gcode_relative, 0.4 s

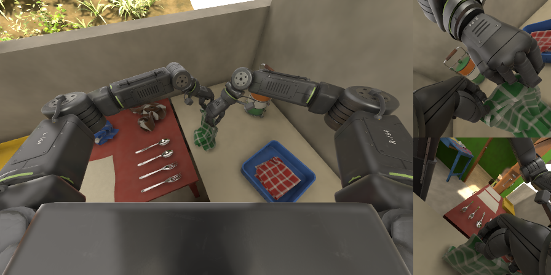R 459 -34 1012, -1 1 -100, -38 92 2, 0, tips 14 35 103, 19 48 105, 4 47 104, -8 36 47, -18 35 43. L 547 1 1011, 0 0 -100, -38 93 0, 0, tips 14 -34 103, 19 -47 105, 5 -45 104, -9 -36 47, -18 -35 42. Base. Head 0 60. Camera 122 0 1480, 50 0 -87, 0 -100 0

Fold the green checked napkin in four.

T1 G91 G1 X10.6 Y-24.5 Z-20.4
T2 G91 G1 X10.0 Y-25.2 Z-19.8
